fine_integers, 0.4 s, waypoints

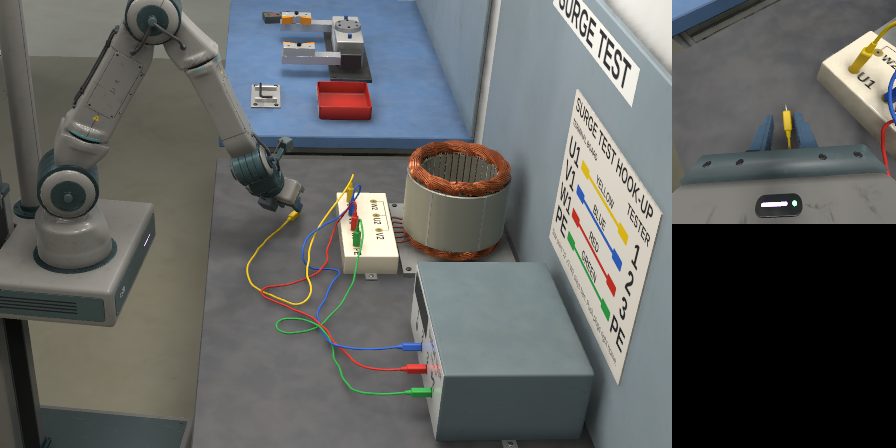R 472 209 39, 28 62 -73, 92 -40 1, 30. Base. Camera 676 -1637 1115, -5 85 -52, 100 8 5
47217,20882,3869,-21771,-14317,-8626,2972,0,0,0

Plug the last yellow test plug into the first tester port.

47771,21010,1158,-21562,-14415,-8665,2972,-6,0,-1
